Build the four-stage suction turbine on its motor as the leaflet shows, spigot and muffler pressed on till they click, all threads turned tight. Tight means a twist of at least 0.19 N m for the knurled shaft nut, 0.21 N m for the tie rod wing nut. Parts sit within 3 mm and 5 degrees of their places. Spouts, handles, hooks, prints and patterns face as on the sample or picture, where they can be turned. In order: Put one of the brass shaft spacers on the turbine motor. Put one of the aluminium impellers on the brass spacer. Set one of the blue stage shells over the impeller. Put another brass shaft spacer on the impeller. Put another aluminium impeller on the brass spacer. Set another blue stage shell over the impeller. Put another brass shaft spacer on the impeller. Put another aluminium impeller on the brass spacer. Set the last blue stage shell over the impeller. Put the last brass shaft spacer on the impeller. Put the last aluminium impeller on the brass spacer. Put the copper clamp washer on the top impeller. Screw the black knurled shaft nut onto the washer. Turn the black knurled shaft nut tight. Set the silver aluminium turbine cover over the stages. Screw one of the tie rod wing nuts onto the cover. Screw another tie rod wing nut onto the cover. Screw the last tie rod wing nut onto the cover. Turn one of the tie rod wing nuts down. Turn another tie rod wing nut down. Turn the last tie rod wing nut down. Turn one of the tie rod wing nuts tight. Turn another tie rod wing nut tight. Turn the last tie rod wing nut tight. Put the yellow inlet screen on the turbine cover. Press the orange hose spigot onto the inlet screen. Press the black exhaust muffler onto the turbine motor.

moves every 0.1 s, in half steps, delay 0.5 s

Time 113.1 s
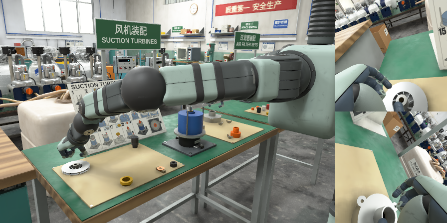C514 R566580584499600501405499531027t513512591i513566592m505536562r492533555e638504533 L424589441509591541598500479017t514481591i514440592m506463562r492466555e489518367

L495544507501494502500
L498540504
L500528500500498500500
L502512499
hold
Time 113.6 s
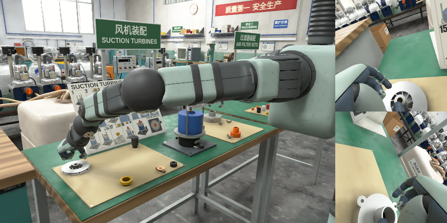C514 R566580584499600501405499531027t513512591i513566592m505536562r492533555e638504533 L423592441509591541598500480017t514481591i514440592m506463562r492466555e488518369

Lt500499500
Li500500499
Lt500498500i500502500
Lt501495500i501505500
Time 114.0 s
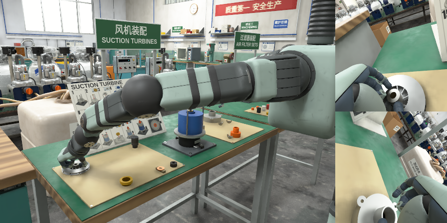C514 R566580584499600501405499531027t513512591i513566592m505536562r492533555e638504533 L422600442508591542598500483016t514481591i514440592m506463562r492466555e488522373

Lt500495500
Li501505500
Li500504500
Lt500501499i500502499
Lt500496497i501506496m500500498r500500499
Lt501492496i502509495m500500497r500500497
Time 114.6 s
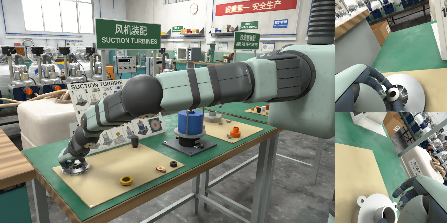C514 R566580584499600501405499531027t513512591i513566592m505536562r492533555e638504533 L422600442508591542598500483012t515478591i514443592m506463562r492466555e488522374

Lt500495498i501505498
Lm500500497
L503496500m500500497r500500498
L503488500r500500498
L504478502m500500497r500500498
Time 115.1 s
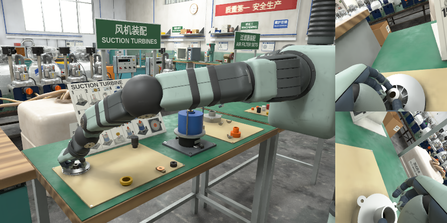C514 R566580584499600501405499531027t513512591i513566592m505536562r492533555e638504533 L422600442508591542598499483009t514477590i515447591m506463561r492466555e488522374

L518466509
L535456517500504500500i501506498m500500498r500500498e502488483
L558450530500510500500
L573448538500514500500t500495498i501507497m500499498r500499498
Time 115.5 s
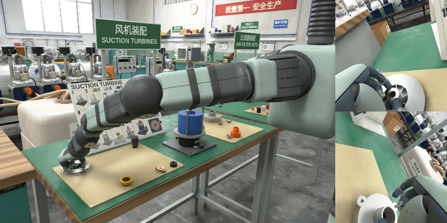C514 R566580584499600501405499531027t513512591i513566592m505536562r492533555e638504533 L422600442508591542598500483008t515476590i515447591m506463557r492466552e488522374

L584446545501522502500t500493497i501508496
L587448548500528500500t501492497i502509496
L587452548500534500500t501491496i502510495r500499499
L582454546500538500500t501490495i502511494
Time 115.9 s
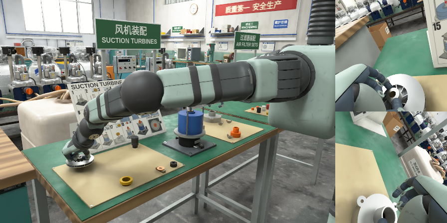C514 R566580584499600501405499531027t513512591i513566592m505536562r492533555e638504533 L427593445508591541598500481008t515476590i515447592m506463555r492466549e488520371

L579456541502538499500t501489495i502512494
L574456542502538499500t501488495i502513494
L572460539500540500500
L569460539500540500500e494494521
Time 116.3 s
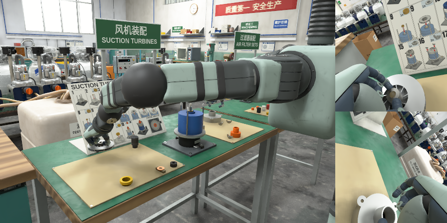C514 R566580584499600501405499531027t513512591i513566592m505536562r492533555e638504533 L444583455515591540594500465009t515476590i515447592m506462553r492465548e489516366

L566462536500538500500
L566464536500538500500
L565462537500538500500
L566460539500538500500
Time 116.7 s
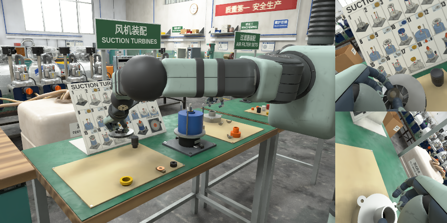C514 R566580584499600501405499531027t513512591i513566592m505536562r492533555e638504533 L460574463525590535581500441008t516476591i515447592m506462553r492464547e489512367

L569462539500540500500
L570462538500540500500
L573462541500538500500
L578464544500538500500
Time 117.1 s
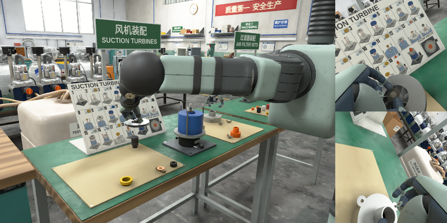C514 R566580584499600501405499531027t513512591i513566592m505536562r492533555e638504533 L474566471533591526561500421008t516476591i515448592m506462553r492464547e488510370

L587468548500536500500
L593472550500534500500e504488570
L596476553500530500500
L595482551500524500500
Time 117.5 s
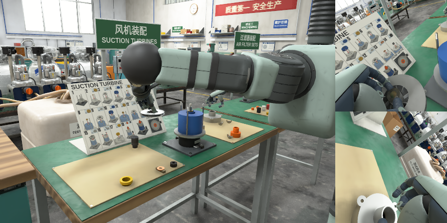C514 R566580584499600501405499531027t513512591i513566592m505536562r492533555e638504533 L488559479539591516536500407008t516476591i515448592m506462553r492464547e487506378

L585488546500516500500
L573494538502510499500
L552496525502506499500t499487494
L533498514
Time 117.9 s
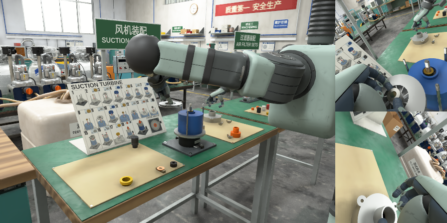C514 R566580584499600501405499531027t513512591i513566592m505536562r492533555e638504533 L506553489542591505512500401008t516476591i515448592m506462553r492464547e487501391

L514498504
hold
hold
hold
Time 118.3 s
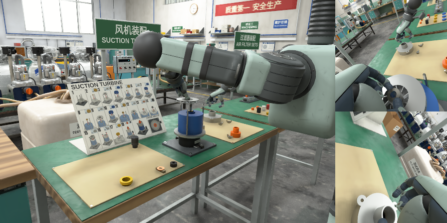C514 R566580585499600501405499531027t513512591i513566592m505536562r492533555e638504533 L523551498543590500500500400008t516476591i515448592m506462553r492464547e489499404

L500498497
L500498497
L499500496
hold
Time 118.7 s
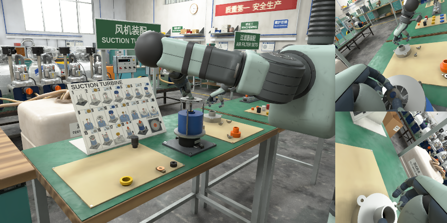C514 R566580584499600501405499531027t513512591i513566592m505536562r492533555e638504533 L526551500543590500500500400008t515476591i515447592m506462553r492464547e490499407

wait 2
L500500497502504499500
L500504497505510496500
L499510498505512496500
L499510498503508497500
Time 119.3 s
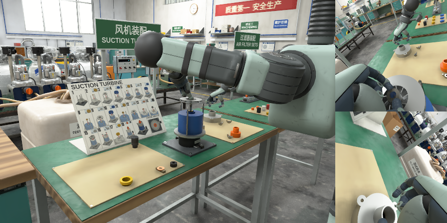C514 R566580584499600501405499531027t513512591i513566592m505536562r492533555e638504533 L525551500543590500500500400008t514476591i515447592m506462553r492464547e490499407

L502510499
L503508497
L502508496
hold
hold
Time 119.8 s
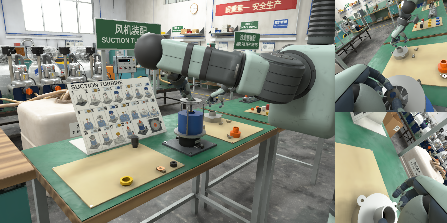C514 R566580584499600501405499531027t513512591i513566592m505536562r492533555e638504533 L525552500544590500495502400008t514476591i515447592m506462553r492464547e490500407

hold
L500504497e501514507
L500512497e499516506
L500522497
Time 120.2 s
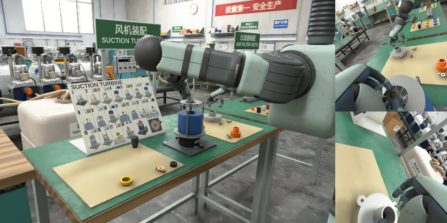C514 R566580584499600501405499531027t513512591i513566592m505536562r492533555e638504533 L526554500545589500493503400008t514476591i515447592m506462553r492464547e490502407

L500528497
L500526497
L500516497
L500506497
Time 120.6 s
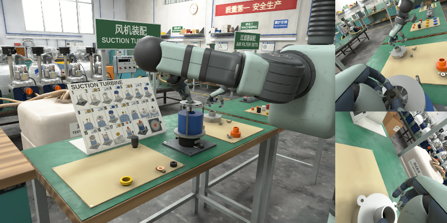C514 R566580584499600501405499531027t513512591i513566592m505536562r492533555e638504533 L526555500545589499493503400008t514476591i515447592m506462553r492464547e490503407

L502502499
hold
hold
Lt501491496i502510494
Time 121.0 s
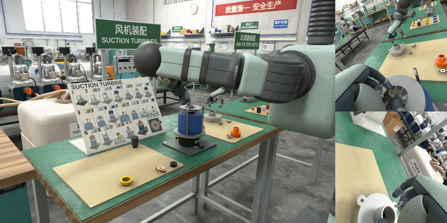C514 R566580584499600501405499531027t513512591i513566592m505536562r492533555e638504533 L526560500545589499493503400008t514476591i515447592m506462553r492464547e489505407

R500498497 Lt500497499i501504499
Lt500501500i500499500
L502498496
L502490496t500501500i500499500
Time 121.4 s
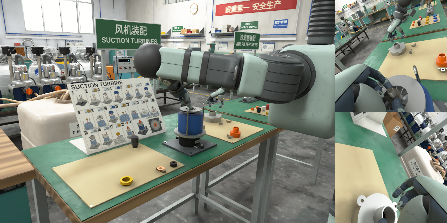C514 R566580584499600501405499531027t513512591i513566592m505536562r492533555e638504533 L526561500545589500493503400008t514476591i515447592m506462553r492464547e489506408

L499478496t500501500i500499500
L497462490t499504500i499497500
L493452480501502502500t499505500i499494500m500501503r500501503
L485458460501504504500t499503499i499495499m500500505r500501504
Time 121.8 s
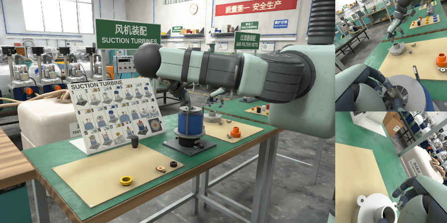C514 R566580584499600501405499531027t513512591i513566592m505536562r492533555e638504533 L526561500545589500493503400009t515477591i515447592m506462553r492464547e489506408

L473472442501506507500m500500505r500501504
L466498424500510513500t500499500m500500505r500501505
L462518417501514517500m500500504r500501504e492502437
L463540419502518522500m500501504e493514441
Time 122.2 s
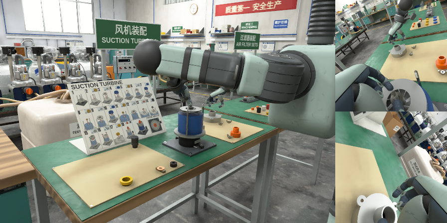C514 R566580584499600501405499531027t513512591i513566592m505536562r492533555e638504533 L525556499545589500493503400013t514479591i514444593m506462553r492464547e489504407

L465554420502520524500r500500502e495518444
L467564423503522526500
L470568426503522526500
L472570429505522525500
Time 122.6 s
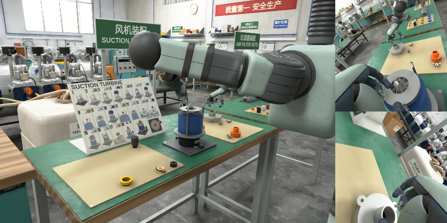C514 R566580584499600501405499531027t513512591i513566592m505536562r492533555e638504533 L519553487538592498487503401017t514481590i514440592m506463559r492466553e488500397

L471572431506520523500
L469572432507516520500
L471570433504514517500
L475560442503510513500
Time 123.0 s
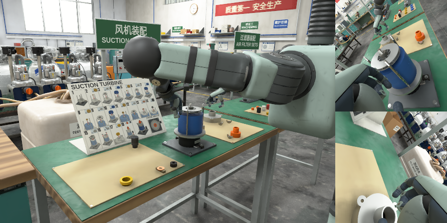C514 R566580584499600501405499531027t513512591i513566592m505536562r492533555e638504533 L511564471521598496473502404016t514481591i514440592m506464562r492466555e487503383

L479550453504506507500
L486536465503504503500
L491522476
L497510490
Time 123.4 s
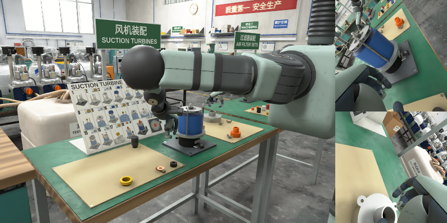C514 R566580584499600501405499531027t513512591i513566592m505536562r492533555e638504533 L504579457505600499460501408016t514481591i514440592m506464562r492466555e488508372

hold
hold
L502498499
L500498497t500502500i500498500
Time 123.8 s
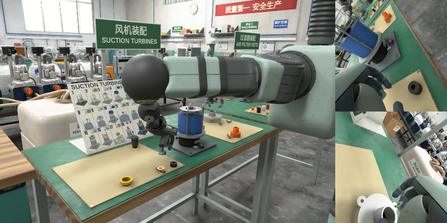C514 R566580584499600501405499531027t513512591i513566592m505536562r492533555e638504533 L500589448501600500456501410016t514481591i514440592m506464562r492466555e489512364

L498502491t500503500i500497500
L493508485
L487520475i500499500
L482530466
L484534469
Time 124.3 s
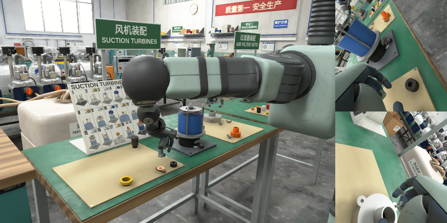C514 R566580584499600501405499531027t513512591i513566592m505536562r492533555e638504533 L500590447501600500456501410016t514481591i514440592m506464562r492466555e490512363

L489534478
L494530489500500503500
L500522497
L502510499
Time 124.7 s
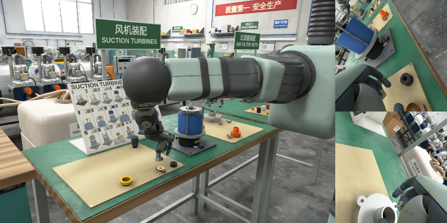C514 R566580584499600501405499531027t513512591i513566592m505536562r492533555e638504533 L498593444501600500456500410020t514483591i514437592m506464562r492466555e490513361

L502502499
hold
hold
hold
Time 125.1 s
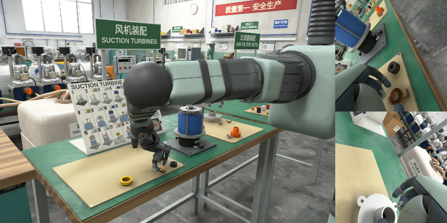C514 R566580584499600501405499531027t513512591i513566592m505536562r492533555e638504533 L495600440500600500456500410020t514484591i514438592m506464562r492466555e491515360

hold
L503498500
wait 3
Lt500496500i500504500
Lt501493500i501507500
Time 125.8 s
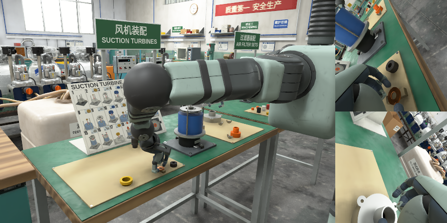C514 R566580584499600501405499531027t513512591i513566592m505536562r492533555e638504533 L495600440500600500456500410020t514484591i514438592m506464562r492466555e491515360

Lt501490500i500505500
Lt501496500i501505500
Lt500500499i500505500
Lt499504499i500502499
L502500499t500501498i501503498m500500498r500500498
Lt500499499m500500497
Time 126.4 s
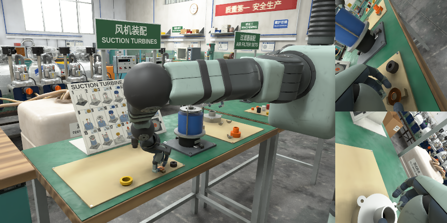C514 R566580584499600501405499531027t513512591i513566592m505536562r492533555e638504533 L496600440500600500456500410016t514481591i514441592m506464562r492466555e491515360

Lt501496499i501504499r500500497
Lt500497500m500500497
Lm500500497r500500498
Lr500500498
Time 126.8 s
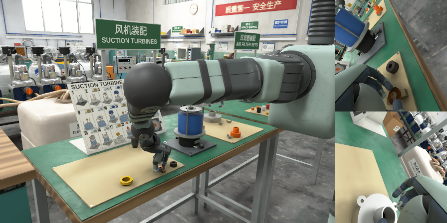C514 R566580584499600501405499531027t513512591i513566592m505536562r492533555e638504533 L496600440500600500456500410011t514478591i514445592m506464562r492466555e491515360

Lm500500497r500500498
Lr500500498
hold
L502500499
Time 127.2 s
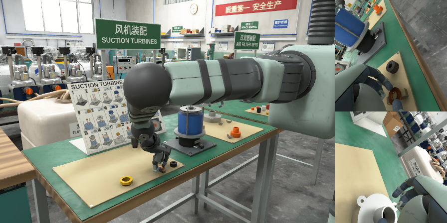C514 R566580584499600501405499531027t513512591i513566592m505536562r492533555e638504533 L496600440500600500456500410011t514478590i515446591m506464559r492466553e491515360

L502492499m500499499r500499499
L504480502
L507462512500498500500e503498500
L515446524500494500500
L522432539500486500500r499499499
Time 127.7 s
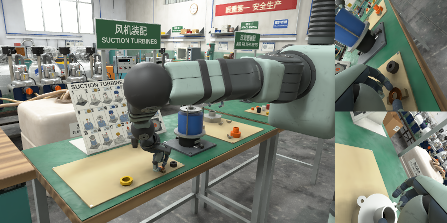C514 R566580584499600501405499531027t513512591i513566592m505536562r492533555e638504533 L496600440500600500456500410010t514478591i515446591m506464555r492466550e491515360

L527424551500480500500
L530422558500474500500
L533424558500468500500
L530428555502464499500
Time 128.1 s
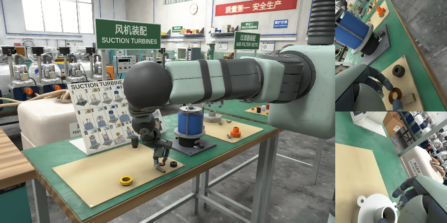C514 R566580584499600501405499531027t513512591i513566592m505536562r492533555e638504533 L496595442500600500457500410011t514478591i515446592m506463554r492465549e491515360

L528432552502462499500
L527436551500462500500
L528438552500462500500
L530444555500462500500
